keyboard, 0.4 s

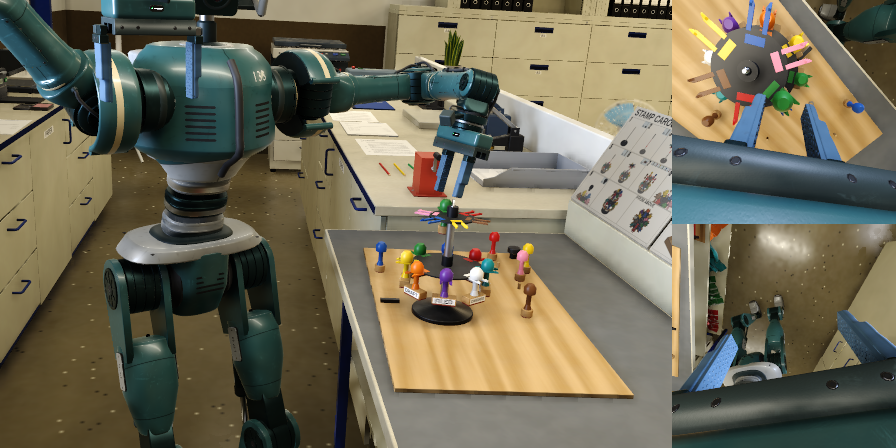R -240 141 1002, 0 100 0, -80 0 -60, 110. L 246 366 1444, -21 97 -14, -59 -1 80, 40. Base. Camera 621, 2 30 95, 100 -5 0

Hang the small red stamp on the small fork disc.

L> d24 r5 w50 i3 l5
